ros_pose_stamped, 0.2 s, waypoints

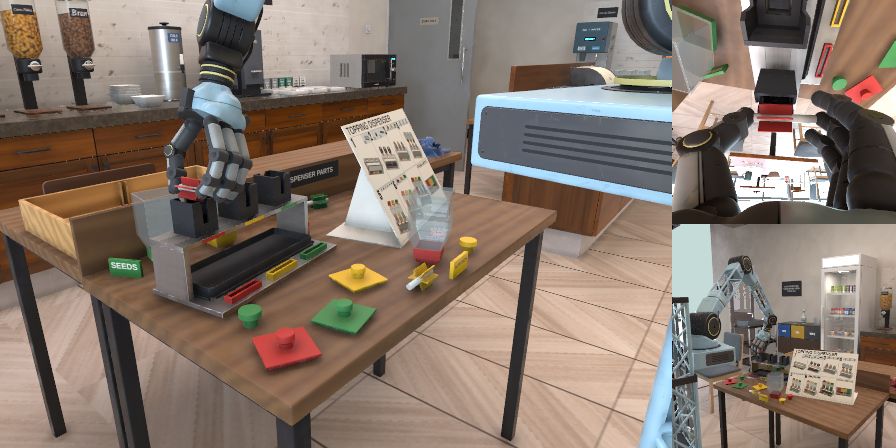R 622 396 200, -15 34 -93, -92 -38 1, 82, tips 0 -52 176, 30 44 178, 0 53 179, -30 43 178. Base. Camera -181 686 409, 76 -56 -33, -59 -80 -1
pose: {position: {x: 0.6218, y: 0.3959, z: 0.2001}, orientation: {x: -0.815, y: 0.547, z: 0.161, w: 0.101}}
gripper: {position: 0.0815}
thumb: {thumb_x: 0.0000, thumb_y: -0.0519, thumb_z: 0.1762}
index: {index_x: 0.0303, index_y: 0.0440, index_z: 0.1782}
middle: {middle_x: 0.0000, middle_y: 0.0530, middle_z: 0.1786}
ring: {ring_x: -0.0303, ring_y: 0.0434, ring_z: 0.1779}
base: {forward: 0.0000, left: 0.0000, turn_left: 0.000}

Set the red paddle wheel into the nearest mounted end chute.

pose: {position: {x: 0.6216, y: 0.3955, z: 0.1796}, orientation: {x: -0.815, y: 0.547, z: 0.161, w: 0.101}}
gripper: {position: 0.0657}
thumb: {thumb_x: 0.0000, thumb_y: -0.0456, thumb_z: 0.1759}
index: {index_x: 0.0303, index_y: 0.0441, index_z: 0.1786}
middle: {middle_x: 0.0000, middle_y: 0.0430, middle_z: 0.1776}
ring: {ring_x: -0.0303, ring_y: 0.0442, ring_z: 0.1779}
